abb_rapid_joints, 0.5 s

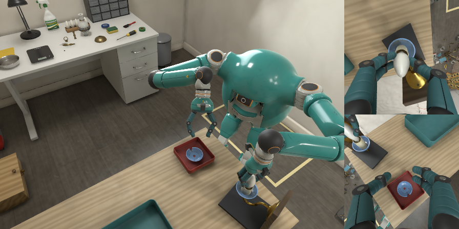R joints 98 55 -34 125 71 -96 140, 507 -59 232, 51 34 -79, 54 -84 0, 45, tips 0 -32 145, 12 31 147, -12 31 147. L joints 117 64 -67 89 -80 101 -167, 554 192 186, 0 0 -100, -77 64 0, 25, tips 0 23 145, 12 -19 146, -12 -21 147. Torso joints 372. Base. Camera 1078 207 968, -57 -41 -71, -59 80 1
T_ROB_R: MoveAbsJ [97.7,55.3,-34.1,125.1,71.3,-96.1,139.8], vmax, fine, tool0;
T_ROB_R: g_MoveTo 45.1;
T_ROB_R: Set_thumb [0.0,-31.6,145.4];
T_ROB_R: Set_index [11.5,30.6,146.9];
T_ROB_R: Set_middle [-11.5,30.7,146.6];
T_ROB_L: MoveAbsJ [117.3,64.3,-67.2,89.1,-79.6,101.4,-166.7], vmax, fine, tool0;
T_ROB_L: g_MoveTo 25.4;
T_ROB_L: Set_thumb [0.0,22.9,145.2];
T_ROB_L: Set_index [11.5,-18.6,146.4];
T_ROB_L: Set_middle [-11.5,-20.7,146.6];
Set_torso [372.5];
Set_base [0.0,0.0,0.0];

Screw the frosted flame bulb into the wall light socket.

T_ROB_R: g_MoveTo 45.2;
T_ROB_R: Set_thumb [0.0,-31.0,145.4];
T_ROB_R: Set_index [11.5,30.7,146.8];
T_ROB_L: MoveAbsJ [117.3,64.4,-67.3,89.0,-79.7,101.5,-166.5], vmax, fine, tool0;
T_ROB_L: g_MoveTo 43.0;
T_ROB_L: Set_thumb [0.0,30.6,145.6];
T_ROB_L: Set_index [11.5,-30.5,146.8];
T_ROB_L: Set_middle [-11.5,-29.5,147.0];
Set_base [-0.1,-0.1,0.0];
